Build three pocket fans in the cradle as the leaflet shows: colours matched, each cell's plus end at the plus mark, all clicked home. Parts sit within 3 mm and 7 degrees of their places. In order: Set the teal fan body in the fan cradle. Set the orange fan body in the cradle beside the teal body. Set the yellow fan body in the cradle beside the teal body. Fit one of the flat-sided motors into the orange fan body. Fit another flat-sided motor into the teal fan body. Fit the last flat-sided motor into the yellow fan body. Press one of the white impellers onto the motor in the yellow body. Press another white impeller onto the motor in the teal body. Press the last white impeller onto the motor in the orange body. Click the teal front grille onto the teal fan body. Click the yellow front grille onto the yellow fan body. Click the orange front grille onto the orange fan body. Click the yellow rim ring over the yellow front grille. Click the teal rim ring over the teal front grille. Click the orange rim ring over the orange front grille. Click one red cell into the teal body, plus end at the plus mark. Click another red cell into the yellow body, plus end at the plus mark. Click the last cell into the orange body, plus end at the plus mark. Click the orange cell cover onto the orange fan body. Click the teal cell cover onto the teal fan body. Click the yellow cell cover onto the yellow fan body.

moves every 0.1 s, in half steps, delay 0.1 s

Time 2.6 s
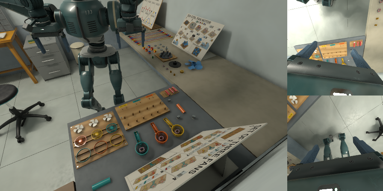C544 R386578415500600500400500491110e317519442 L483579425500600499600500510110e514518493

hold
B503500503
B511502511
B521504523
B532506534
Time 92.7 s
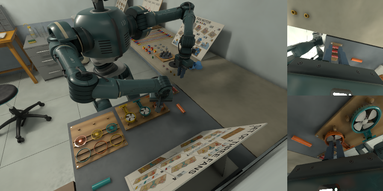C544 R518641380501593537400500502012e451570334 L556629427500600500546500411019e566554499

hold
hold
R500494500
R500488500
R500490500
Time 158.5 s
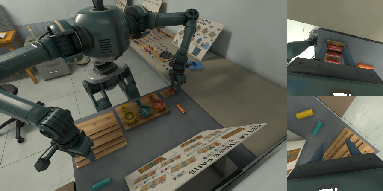C544 R441628302500600500403500525067e373559329 L548648419500600500546500411049e570560484

L464464480
L434478461500502500500
L418490451e500492411
L413496447e494494399
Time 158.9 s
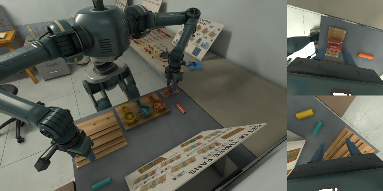C544 R441628302500600500403500525067e373559329 L536642412500600500545500411049e570558473

L411498447
L409498448
L410498446
L413498447
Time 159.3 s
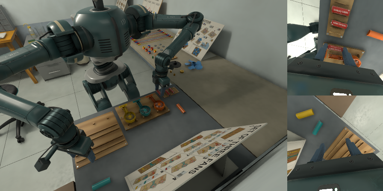C544 R441628302500600500403500525067e373559329 L519642401500600500545500411049e567559456

L418498451
L427500457500502500500e466550435
L434502459e467606458
L439504463e463624472
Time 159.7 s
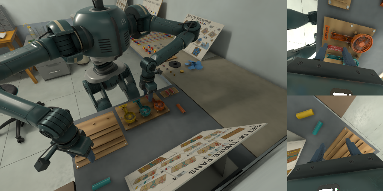C544 R440628302500600500403500525067e373559329 L501641391500600500544500410049e560565437

L449506468e461600477
L465508478e469558483
L481508487e480532490
L492506494e491522499
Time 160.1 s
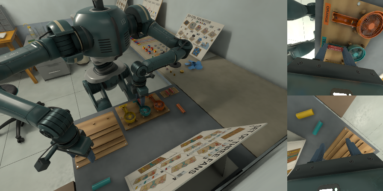C544 R441628302500600500403500525067e373559329 L491643385500600500545500410049e551587431

L499504498e497516503
L500502500
hold
hold
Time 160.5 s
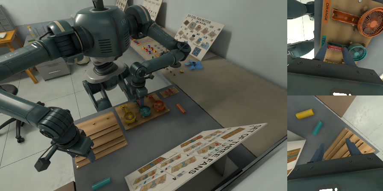C544 R441628302500600500403500525067e373559329 L491643384500600500544500410049e550589431

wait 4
L500502500508500504500
L500504500513500506500
L500506500510500505500
L500506500505500503500
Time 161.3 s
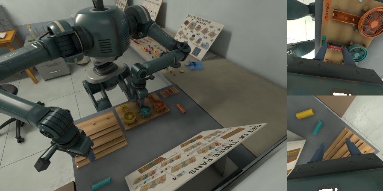C544 R441628302500600500403500525067e373559329 L491644384498600505544505411049e550589431

L499504498503500501500
hold
L499502498495500497500
L500504500490500495500
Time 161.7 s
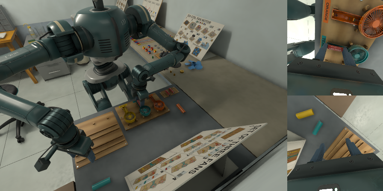C544 R441628302500600500403500525067e373559329 L491645384497600507545508411049e550590430

L500504500490500495500
L500504500492500496500
hold
L501502502
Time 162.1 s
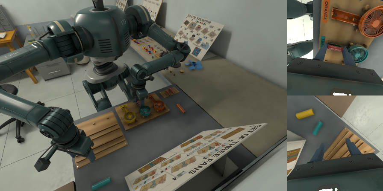C544 R441628302500600500403500525067e373559329 L491646384500600501545501411049e550590431

L501502502498500501500
hold
L500500500
hold
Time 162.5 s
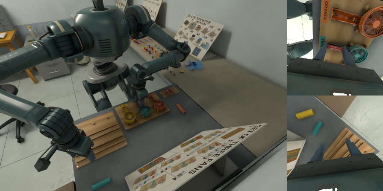C544 R441628302500600500403500525067e373559329 L491646384500600499545500411049e550590432

L500500500502500499510
L500500500500500500504
hold
L500492500500500500500
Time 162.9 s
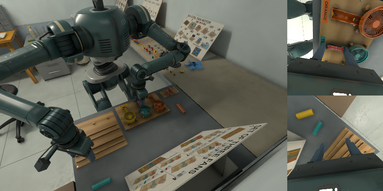C544 R441628302500600500403500525067e373559329 L491646384500600500545500411053e550590432

L500484500
L500486500
L500492500
hold
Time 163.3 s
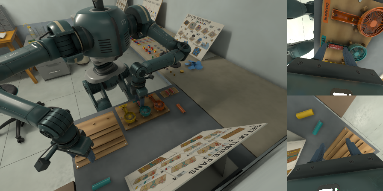C544 R441628302500600500403500525067e373559329 L491643384500600500545500411053e551589431

hold
hold
L500500500500500500477
hold
hold
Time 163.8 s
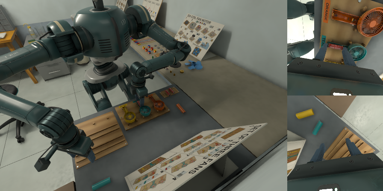C544 R441628302500600500403500525067e373559329 L491643384500600500545500411040e551589431

hold
hold
hold
L500504500
L500508500
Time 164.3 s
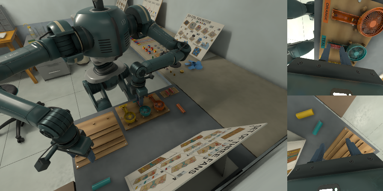C544 R441628302500600500403500525067e373559329 L491643384500600500545500411030e551589431

L500512500
L500514500
L502514499
L502510499
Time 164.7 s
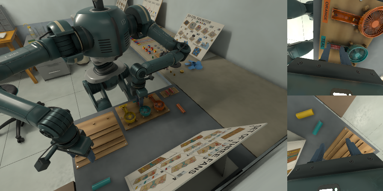C544 R441628302500600500403500525067e373559329 L491645384500600500545500411030e550590431

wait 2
L500504500
L500496500
L500490500
L500486500
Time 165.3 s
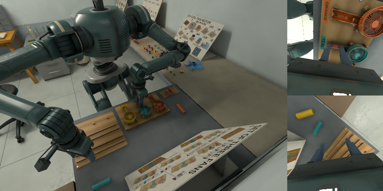C544 R441628302500600500403500525067e373559329 L491644384500600500545500411030e550590431

L500488500
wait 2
L500500500
hold
L511498507500508500491
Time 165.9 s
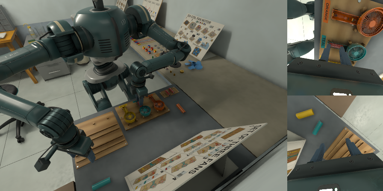C544 R441628302500600500403500525067e373559329 L491643384500600500545500411030e551589431

L531498517500522500500
L552498531500538500500
L566500541500554500500
L577498548500564500500
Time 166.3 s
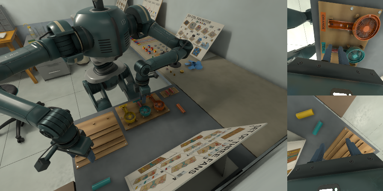C544 R441628302500600500403500525067e373559329 L499642389500600500525500403021e558586441

L585496552500568500500e550462587
L587498553500568500500e544460593
L589498553500568500500
L587498553500568500500
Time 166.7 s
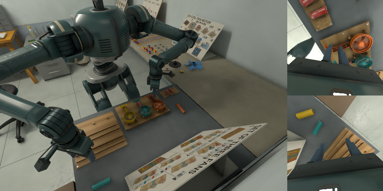C544 R441628302500600500403500525067e373559329 L516642399500600500480500402021e566580456

L587498553499566498500
L582500549499568498500
L569504542500568500500
L552506531500560500500
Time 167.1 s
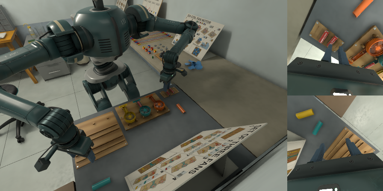C544 R441628302500600500403500525067e373559329 L535642411500600500435500424021e569574477

L534508520499546498500
L518508511499530498500
L508506504500516500500
hold
